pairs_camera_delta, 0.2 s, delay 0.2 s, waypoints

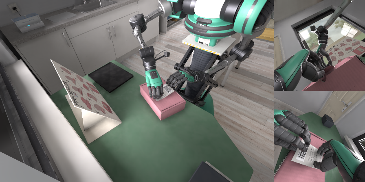R 111 10 763, 10 70 71, 27 66 -70, 29, tips 17 25 125, 21 69 125, 4 69 125, -12 70 122, -27 72 109. L 180 -35 771, -79 61 3, 44 54 72, 26, tips 15 -24 124, 21 -65 125, 4 -65 125, -12 -66 121, -27 -68 109. Base. Camera 643, -9 -70 -71

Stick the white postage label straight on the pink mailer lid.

R: position x=+0 y=+6 z=+8 rotation rx=-0.6 ry=+0.3 rz=+0.4 grip=+3 thumb thumb_x=-3 thumb_y=-3 thumb_z=+1 index index_x=+0 index_y=+0 index_z=+0 middle middle_x=+0 middle_y=+1 middle_z=+0 ring ring_x=-1 ring_y=+0 ring_z=+0 little little_x=+0 little_y=+0 little_z=+0 | L: position x=+10 y=-4 z=+2 rotation rx=+0.1 ry=+0.1 rz=-0.2 grip=-4 thumb thumb_x=-2 thumb_y=-4 thumb_z=-1 index index_x=+0 index_y=+0 index_z=+1 middle middle_x=+0 middle_y=+0 middle_z=+0 ring ring_x=+0 ring_y=+1 ring_z=+0 little little_x=+0 little_y=+0 little_z=+0 | base forward=+0 left=+0 turn_left=+0.0
